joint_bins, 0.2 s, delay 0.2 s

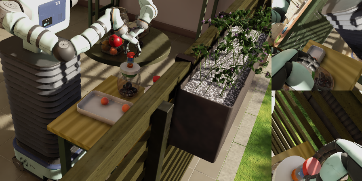R joints 78 15 -54 91 74 -111 98, 499 98 238, 0 0 -100, 96 29 0, 36, tips 13 14 105, 18 63 106, 3 63 105. L joints 113 71 -126 102 -37 57 70, 433 217 205, 0 0 -100, 23 97 0, 50, tips 12 -8 105, 18 -70 105, 4 -71 106. Torso joints 270. Base. Camera 1127 -1040 939, -37 73 -58, 86 50 8

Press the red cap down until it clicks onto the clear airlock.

134 129 131 130 138 120 133 121 128 126 128 128 130 128 128 130 128 128 128 128 127 128 128 128 158 128 128 128 128 128 128 128 128 128 128 128 128 128
